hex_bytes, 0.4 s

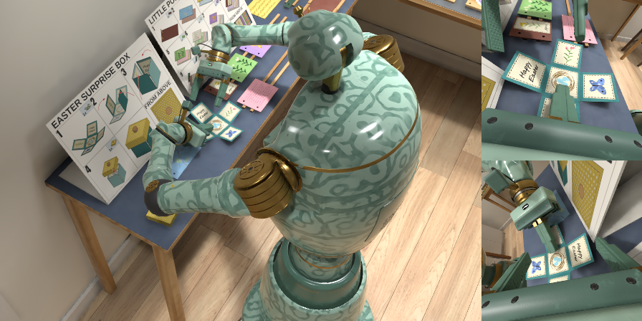R -111 1397 1257, -30 58 -76, -68 42 60, 110. L -100 1448 1185, 55 57 61, 75 -1 -66, 0. Base. Camera 1464, 0 81 59, 100 0 0

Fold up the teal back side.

7B88168377F57FA829000800800800800800800FFF800800800
